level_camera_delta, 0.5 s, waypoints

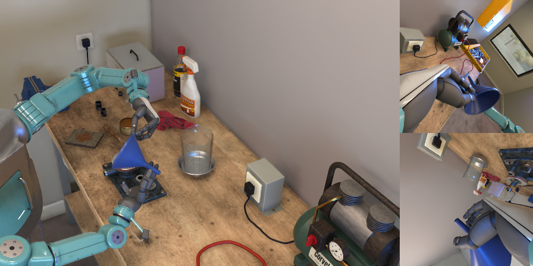R -120 973 1107, 41 -85 34, 12 42 90, 50, tips 15 14 124, 21 79 125, 4 79 125. L -171 914 1209, -38 18 -91, -87 -40 28, 0, tips 16 -37 124, 25 -49 125, 3 -50 125. Camera 1269, 1 60 80, 100 -2 0

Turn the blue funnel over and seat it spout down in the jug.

R450557457t500500500i500500500m500500500 L519506543495487515501t501481492i495512494m501506497
